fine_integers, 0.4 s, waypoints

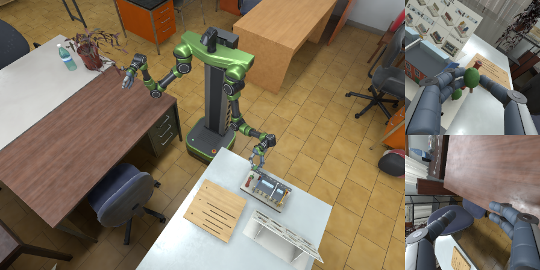R 483 -469 1157, 70 -9 -71, -69 -32 -65, 60, tips 0 -39 145, 12 38 146, -12 38 146. L 432 615 926, 92 25 -29, 35 -86 38, 21, tips 0 19 144, 12 -20 146, -12 -20 146. Base. Camera 1208 698 2386, -46 -31 -84, -54 84 -1
48310,-46947,115743,-20840,15471,-9375,5951,0,-3894,14501,1151,3767,14639,-1152,3767,14639,43242,61542,92560,23196,8064,18210,2129,0,1866,14383,1151,-1972,14602,-1151,-1974,14628,0,0,0

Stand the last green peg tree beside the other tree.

48322,-46949,115738,-20840,15473,-9383,5999,0,-3920,14503,1151,3763,14646,-1152,3763,14646,39707,63867,84266,22909,8867,18172,669,0,-235,13485,1152,-119,13942,-1151,12,13835,-14,0,-1
